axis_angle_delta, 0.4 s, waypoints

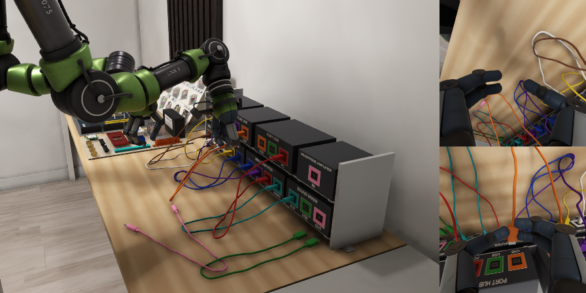R 539 -106 928, 11 8 -99, 5 100 8, 7, tips 0 -13 127, 12 10 129, -12 12 131. L 383 111 896, 2 -3 -100, 87 49 0, 32, tips 0 25 130, 12 -24 131, -12 -24 131. Base. Camera 114 -978 1305, 39 85 -36, 91 -42 0

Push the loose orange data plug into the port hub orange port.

right position: 5.1 -0.4 -0.8; rotation: -0.03 0.13 0.99 11.6; gripper: 0.0; thumb: 0.0 1.0 -0.6; index: 0.0 -0.8 -0.4; middle: 0.0 -1.0 -0.6
left position: 0.0 0.0 0.0; gripper: 3.2; thumb: 0.0 0.0 0.0; index: 0.0 0.0 0.0; middle: 0.0 0.0 0.0
base: 0.0 0.0 0.0
